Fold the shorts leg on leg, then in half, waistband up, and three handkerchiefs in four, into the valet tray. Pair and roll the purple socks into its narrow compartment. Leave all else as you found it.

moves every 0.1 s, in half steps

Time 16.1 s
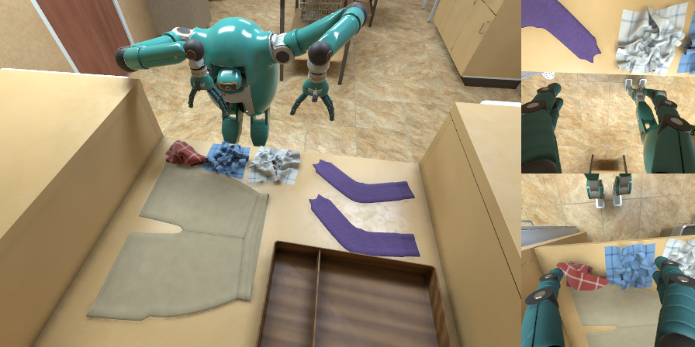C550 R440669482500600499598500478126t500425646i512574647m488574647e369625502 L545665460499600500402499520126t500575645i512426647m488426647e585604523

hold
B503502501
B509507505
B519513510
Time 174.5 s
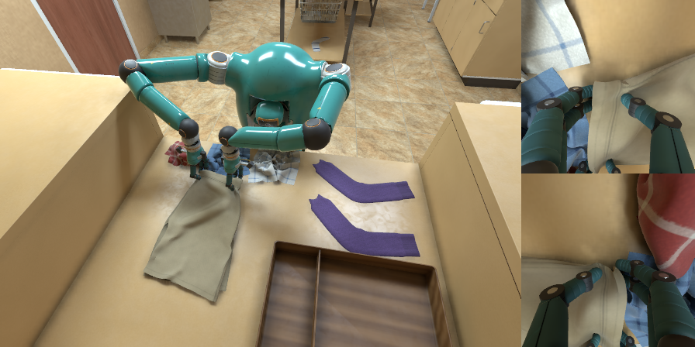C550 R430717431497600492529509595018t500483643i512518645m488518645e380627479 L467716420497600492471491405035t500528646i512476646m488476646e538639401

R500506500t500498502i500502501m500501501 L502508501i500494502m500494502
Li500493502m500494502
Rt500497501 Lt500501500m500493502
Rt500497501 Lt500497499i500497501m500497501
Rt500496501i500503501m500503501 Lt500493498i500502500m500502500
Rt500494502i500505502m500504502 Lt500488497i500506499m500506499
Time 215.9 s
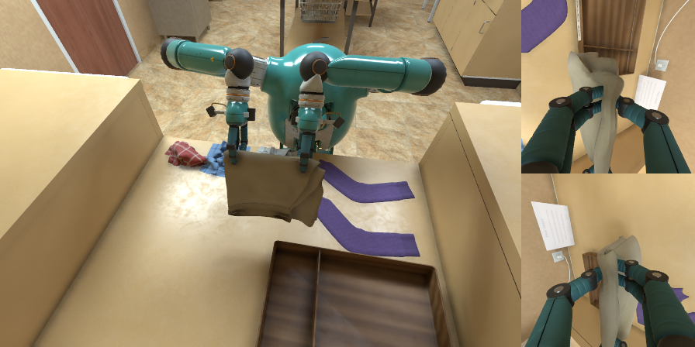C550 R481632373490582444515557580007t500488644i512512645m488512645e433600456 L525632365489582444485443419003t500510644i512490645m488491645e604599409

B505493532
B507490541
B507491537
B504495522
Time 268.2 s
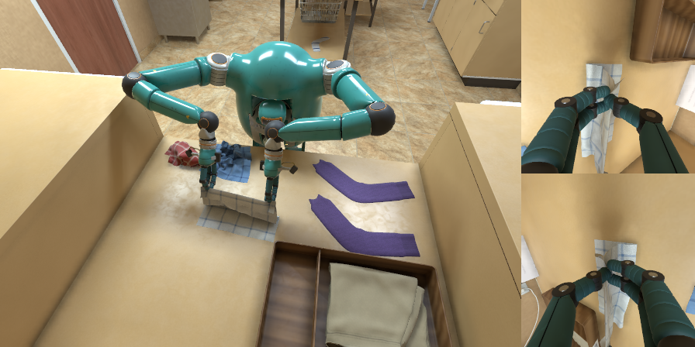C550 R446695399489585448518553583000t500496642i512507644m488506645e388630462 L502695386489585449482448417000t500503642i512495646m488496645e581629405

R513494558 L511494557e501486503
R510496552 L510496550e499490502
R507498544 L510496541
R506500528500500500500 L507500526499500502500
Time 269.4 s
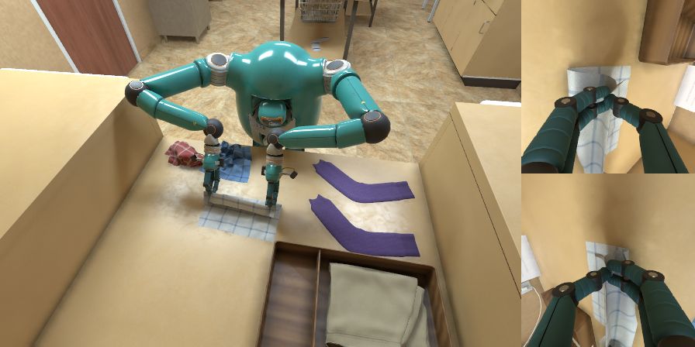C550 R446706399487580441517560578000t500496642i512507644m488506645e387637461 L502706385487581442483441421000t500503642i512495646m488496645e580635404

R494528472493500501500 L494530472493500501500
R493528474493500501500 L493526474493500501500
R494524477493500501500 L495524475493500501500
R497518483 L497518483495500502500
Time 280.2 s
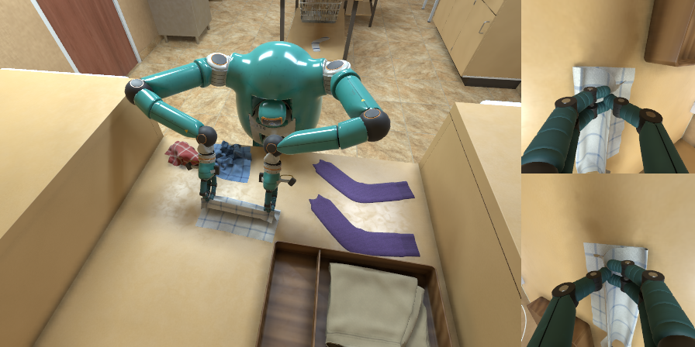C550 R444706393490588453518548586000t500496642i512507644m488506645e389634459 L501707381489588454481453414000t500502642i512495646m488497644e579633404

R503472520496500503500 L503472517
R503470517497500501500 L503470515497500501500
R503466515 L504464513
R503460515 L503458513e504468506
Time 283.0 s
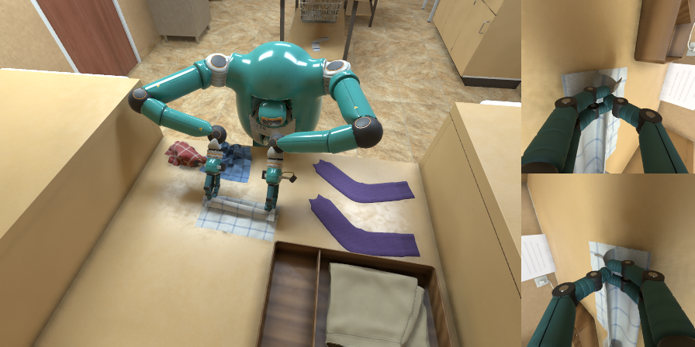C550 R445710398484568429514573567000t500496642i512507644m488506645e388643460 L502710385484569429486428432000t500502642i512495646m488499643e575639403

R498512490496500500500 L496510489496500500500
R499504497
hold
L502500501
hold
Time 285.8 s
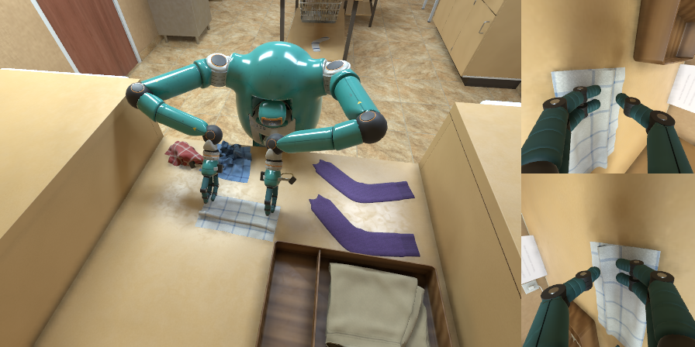C550 R445707394486577437516564575022t500480646i512519647m488519647e388638460 L501707381486577438484436425021t500520646i512481647m488481647e577635403

R500488500510500498500t500499500i500501500m500501500 L500490500510500498500t500502500i500498500
R502490501508500497500 L499490502510500498500t500501500m500499500
R502492501508500497500 L499490502508500497500
R501496503
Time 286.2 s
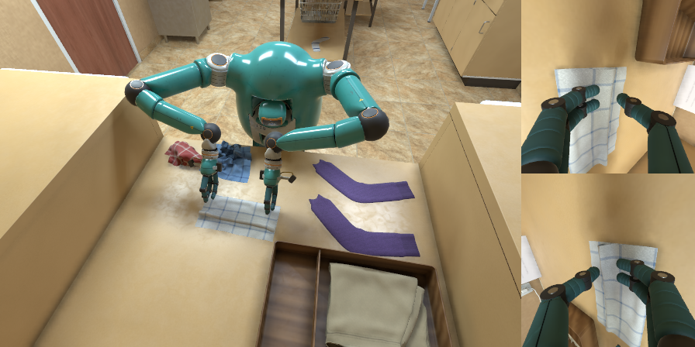C550 R445705395488581442517559579023t500479646i512520647m488520647e388636460 L501706382488581443483442421024t500521646i512480647m488480647e578632403

hold
R500500500
hold
hold
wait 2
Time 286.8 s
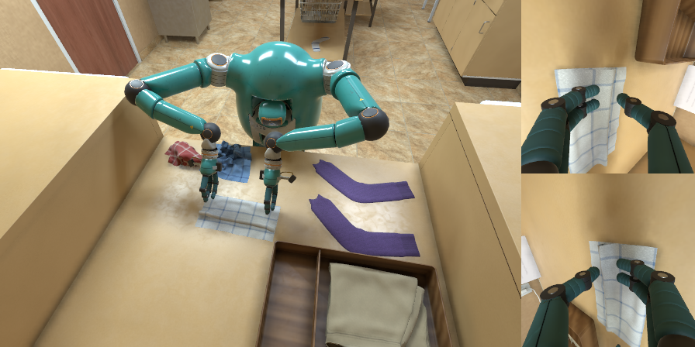C550 R445705395488581442517559579023t500479646i512520647m488520647e388635460 L501706382488581443483442421024t500521646i512480647m488480647e578632403

R506504492510500498500t500501500i500499500m500499500 L493504496510500498500t500499500i500501500m500501500
R513510484520500497500t500505499i500496499m500496499 L486508493520500497500t500494498i500504499m500504499e488492501
R515514479525500495500t500503500i500497500m500496500 L483512489525500495500t500496500i500504500m500504500
R515516479528498494500t500505499i500496499m500496499 L483516489528500494500t500495499i500504499m500504499
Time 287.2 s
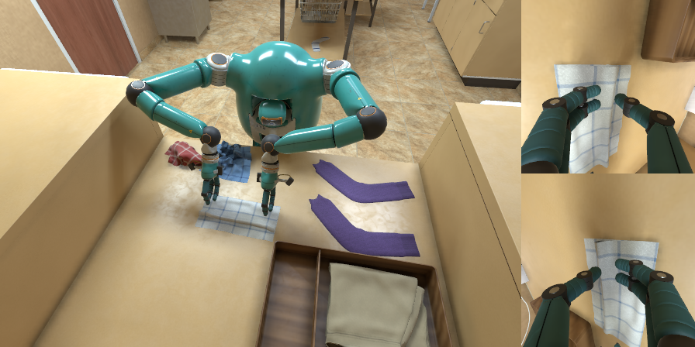C550 R447707392489587452518549585018t500482645i512517646m488517646e391634456 L499707381490587452482451414017t500517645i512483646m488483646e575631403

R516522481528498494500t500511496i500491497m500491497 L482524491528500494500t500490496i500509497m500509497
R513522484525500495500t500502500i500499500m500498500 L484524492525500495500t500499500i500501500m500502500
R511526488522500496500t500507497i500495498m500494498 L487526495522500496500t500493498i500506499m500506499
R509526491518500496500t500496503i500502502m500502502 L489524495519500498500t500504503i500498502m500498502
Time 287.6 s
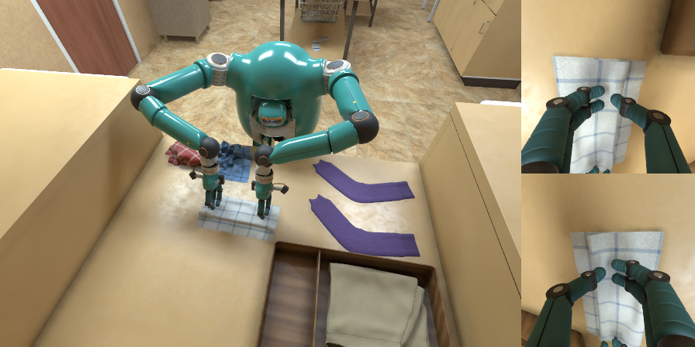C550 R450712389493595470519531593007t500488644i512513645m488512645e397636450 L495713379494595470480470407007t500512644i512487645m488488646e571635403

R504518496511500496500t500502500i500498500m500498500 L493516496512500499500t500498500i500502500m500502500
Rt500495503i500502502m500503502e504496496 L498506499t500504502i500498501m500497501
Rt500497501 Lt500503501
hold
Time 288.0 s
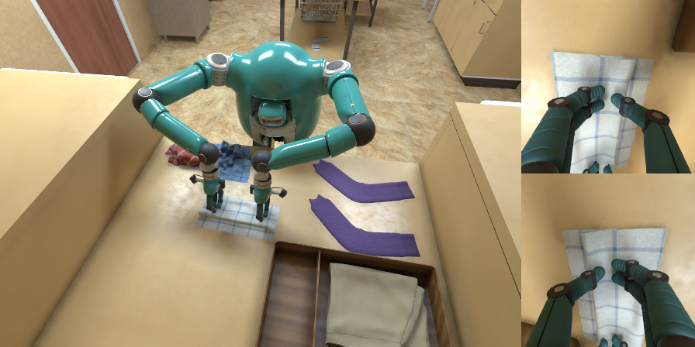C550 R450715388494597475520526594008t500487645i512513646m488512646e398637448 L494715379494597475480475405008t500513645i512488646m488488646e569637403

Rm500501500
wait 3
L500502500
R500502500
L500504500
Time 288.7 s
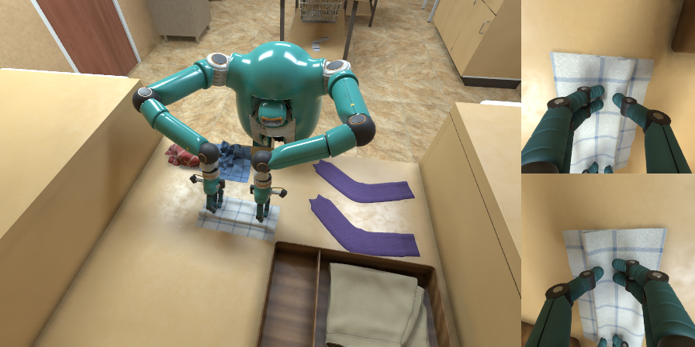C550 R450715389494596474520526594012t500485646i512514647m488514647e398637449 L494715379494597475480474405011t500515645i512487646m488486646e569637403

R500502500
R501502498 L500504500
hold
R500502500 L499502497
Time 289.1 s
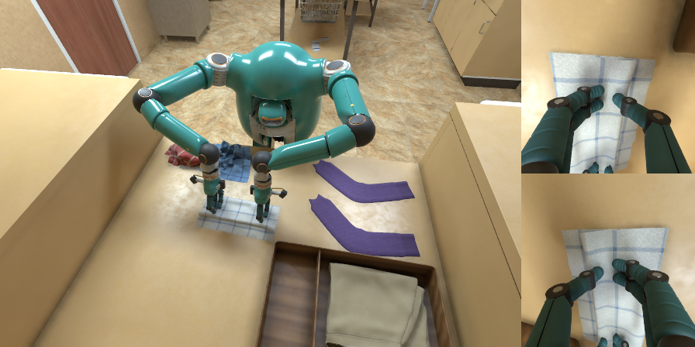C550 R450715388495596474520526594012t500485646i512514647m488514647e398637448 L494716379494597475480474405011t500515645i512487646m488486646e569637402

R500502500 L499502497
L500504500
R500502500
hold
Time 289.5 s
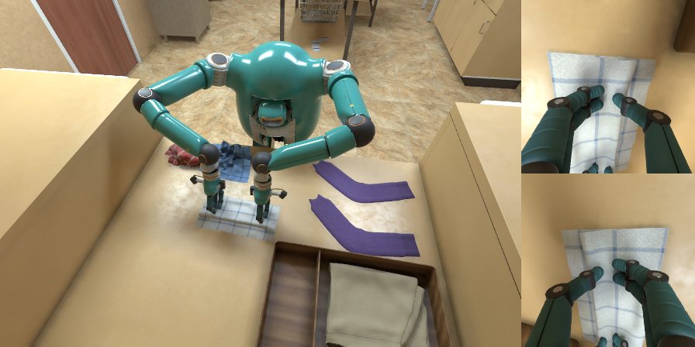C550 R450716388494596474520526594012t500485646i512514647m488514647e398637448 L494716379494597475480474405011t500515645i512487646m488486646e569638402

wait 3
R498502499 L501502498
L499504497
R500504500
R501504498 L500504500
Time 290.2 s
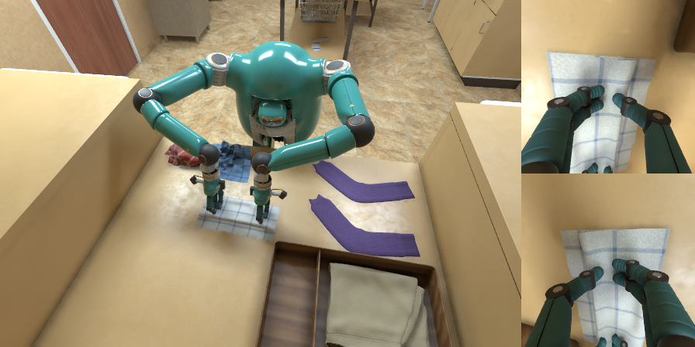C550 R450716388494596474520526594011t500485646i512514647m488514647e398637448 L494716379494597475480474405011t500515645i512487646m488487646e569638402

Li500499501m500499501
R498504499
Li500498501m500498501
Ri500501500
Rm500501501 Li500497501
Ri500502501m500502501 Lm500497501
hold
Ri500502501 Li500497501
R501502503 L501506503i500496501
R501504507m500503501 L503504508m500497501
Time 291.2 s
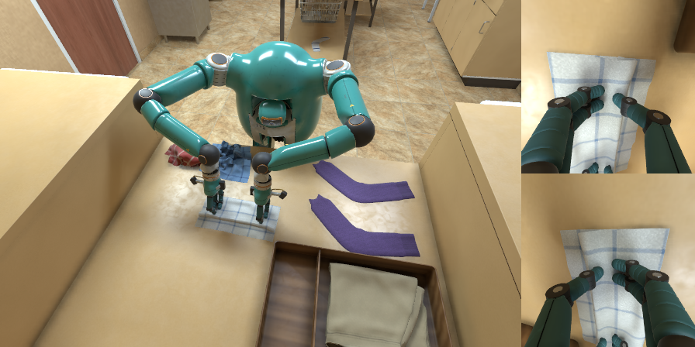C550 R450716388495596474520526594011t500485646i512513646m488513646e398638448 L494716379494597475480474405010t500515645i512487646m488487646e569638402

R503504513i500503501 L503504513
R503504517 L503504515m500496502
R503504517 L503506515i500495502
R502506514 L503506515m500495502
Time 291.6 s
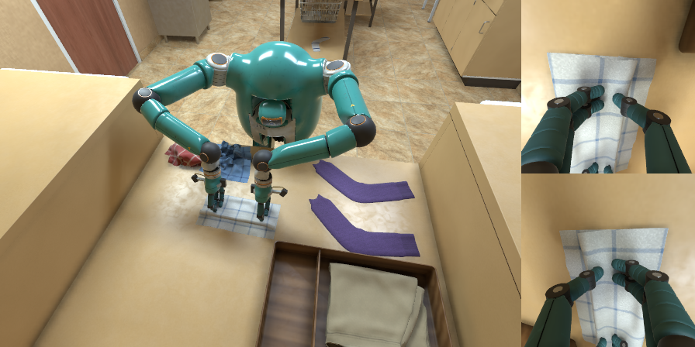C550 R451716391495596474520527594011t500485646i512513646m488513646e397637449 L495716381494597475480474405010t500515645i512487646m488487646e570638402

R502506514m500504501 L503508515
R502506514502500501500i500504502 L503508515
R501506516 L503508515i500494502m500494502
R503506517i500505502m500505502 L505508516
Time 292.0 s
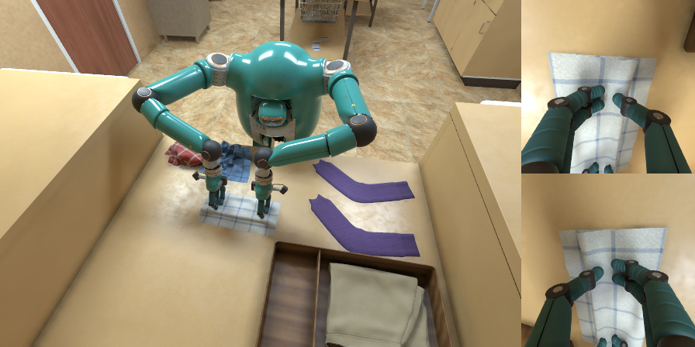C550 R452716394494596474520526594010t500485646i512512646m488513646e397637450 L495716384494597475480474406010t500515645i512488646m488488646e571637403

R503508517i500506502 L505508516m500493502
R502508514 L505508516i500493503
R501508512i500507502m500506502 Lm500492503
L502508505i500492503
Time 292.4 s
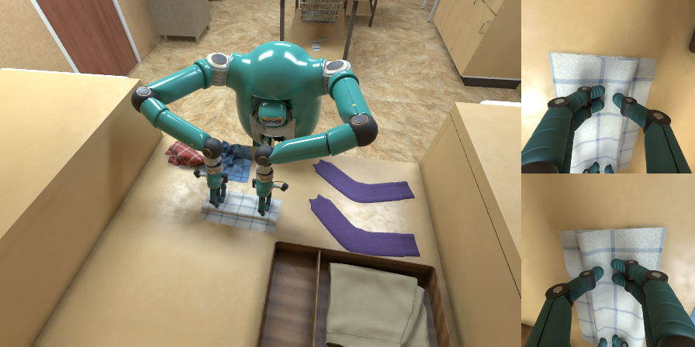C550 R452716396494596474520527594010t500485646i512512646m488512646e396637450 L496716387494597475480474406010t500515645i512488646m488487646e571637403

R500506504m500507503
Ri500508503 Lm500492503
Li500491503
Rt500499500i500508503m500508503 Lt500501500i500490503m500491503
R500500504504500500500t500497500i500511502m500511502 L502500505504502497500t500503500i500487503m500487503
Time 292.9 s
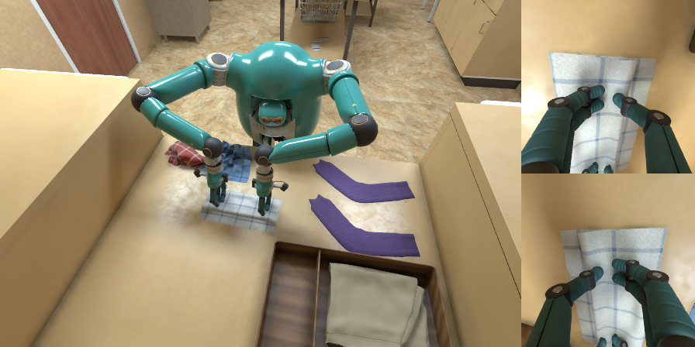C550 R452716396494597474520526594012t500484646i512514646m488513647e396637450 L496716387494597475480474405011t500515645i512487646m488487646e571637403

R498486508508500497500t500499500i500509502m500509502 L505486507508502497500t500501500i500489503m500489503
R498478517513500497500t500494500i500515501m500515501 L508478515513500497500t500506500i500484502m500483502
R502478528517500497500t500497500i500504500m500504500 L511480528516500495500t500503500i500494500m500494500
R503486538521500495500t500492500i500504499m500504499 L511486537519500494500t500509500i500497498m500497498
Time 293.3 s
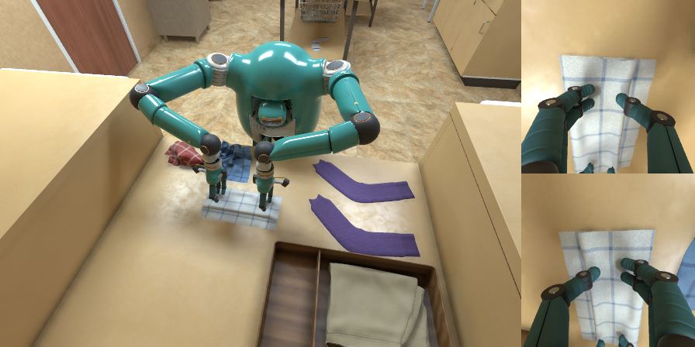C550 R452712401496599485520516597028t500480646i512526648m488525648e395635451 L498712392497599485479484404030t500520645i512473649m488473649e572635403

R502494544521500495500t500494500i500500499m500500499 L513494540521500495500i500501498m500502498
R503504542520500497500i500500499m500500499 L512504538520500497500t500505500i500501499
R503516533520500497500 L510516530520500497500i500501499
R503516521515500497500 L507516517515500497500
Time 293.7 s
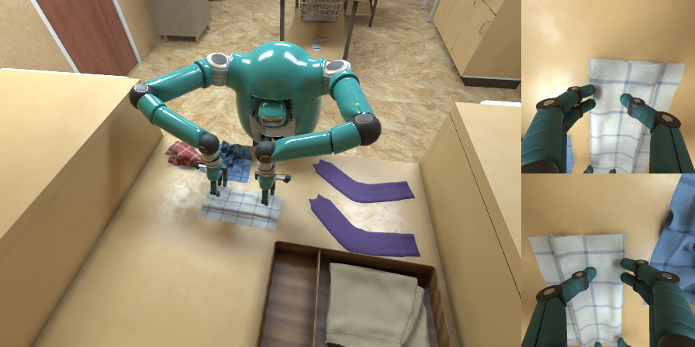C550 R453713410500600499521501598034t500474646i512525647m488525647e395635452 L500714399500600499479499402034t500526646i512474647m488474647e573637403

hold
L499502502
R500502500
hold
hold
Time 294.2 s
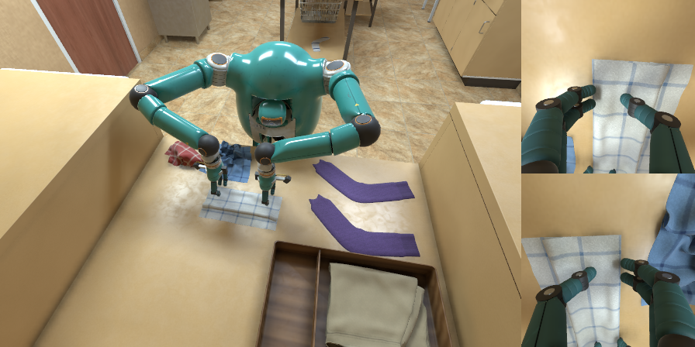C550 R453714410500600500521500598034t500474646i512525647m488525647e395636452 L501714400501600500479500402034t500526646i512475646m488474647e573637403

hold
R500502500 L501502498
hold
L500502500
R500502500
hold
R499502502
R501502507 L503502508
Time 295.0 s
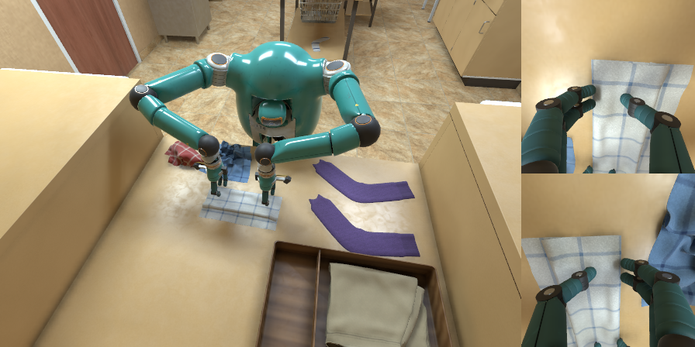C550 R453714410500600500521500598034t500474646i512525647m488525647e395636452 L501714400501600500479500402034t500526646i512475646m488474647e573638403

R501504512 L503504515
R503504513503500499500 L503506515502500501500
R503506508 L502508510
R501510503 L500510504
